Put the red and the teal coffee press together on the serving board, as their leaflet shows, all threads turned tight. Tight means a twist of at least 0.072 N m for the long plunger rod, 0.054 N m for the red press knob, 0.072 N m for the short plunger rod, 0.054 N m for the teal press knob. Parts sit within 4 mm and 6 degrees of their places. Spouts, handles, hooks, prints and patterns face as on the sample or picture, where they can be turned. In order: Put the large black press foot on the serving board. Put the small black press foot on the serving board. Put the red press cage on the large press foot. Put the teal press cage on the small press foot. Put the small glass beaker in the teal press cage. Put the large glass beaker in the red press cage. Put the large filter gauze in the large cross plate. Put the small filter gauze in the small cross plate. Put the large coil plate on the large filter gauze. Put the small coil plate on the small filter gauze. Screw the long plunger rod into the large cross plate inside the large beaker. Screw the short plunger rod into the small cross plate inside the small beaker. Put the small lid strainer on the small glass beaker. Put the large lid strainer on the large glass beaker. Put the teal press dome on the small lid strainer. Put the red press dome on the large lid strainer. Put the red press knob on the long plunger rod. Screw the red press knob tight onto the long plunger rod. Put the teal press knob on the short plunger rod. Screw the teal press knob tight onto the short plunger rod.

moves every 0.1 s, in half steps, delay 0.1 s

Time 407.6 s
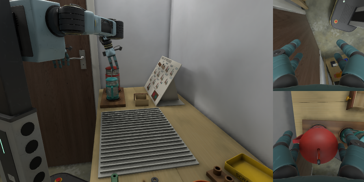C518 R462558565525597504515500401112t519434631i519566631m481557634r481443634e473497490 L373552549500600500482500402080t519548631i519452631m481452631r481548631e297493541

Rm500505499r500495499
Rm500507498r500493498
hold
Rm500504499r500496499
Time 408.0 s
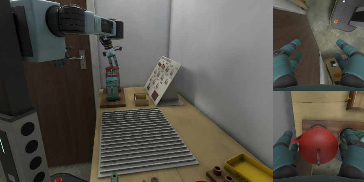C518 R462558565525597504515500401112t519434631i519566631m481562632r481438632e473497490 L373551549500600500482500402080t519548631i519452631m481452631r481548631e297493541

hold
hold
R501468497t500512500i500488500m500488500r500511500
R501434497r500512500
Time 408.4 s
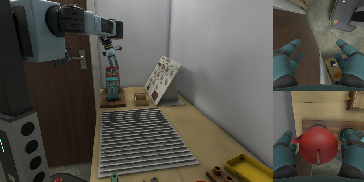C518 R462558565525597504515500401112t519434631i519565631m481566631r481435631e473497490 L373551549500600500482500402080t519548631i519452631m481452631r481548631e297493541

R501400497t500511499i500490499m500490499r500510499
R502382492498498501500t500510499i500490499m500490499r500510499
R513378477498496501500t500512500i500489500m500490500r500511500
R527388458496494502500t500513500i500488500m500489500r500512500
